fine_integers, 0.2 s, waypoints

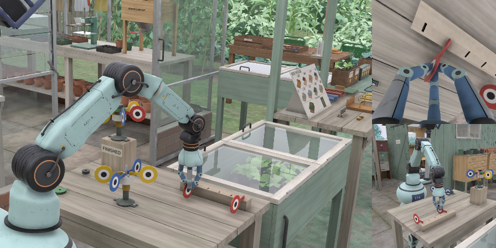R 566 -103 61, 5 1 -100, 10 -100 -1, 4, tips 0 -11 147, 7 5 148, -8 5 147. Base. Camera -871 -1206 852, 75 59 -29, 63 -78 5
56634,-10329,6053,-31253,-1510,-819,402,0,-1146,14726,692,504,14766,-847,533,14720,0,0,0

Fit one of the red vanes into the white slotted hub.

56629,-10320,7725,-31340,-1595,-941,2961,0,1648,12894,-2314,-1374,11928,2291,-1360,11992,34,-36,0
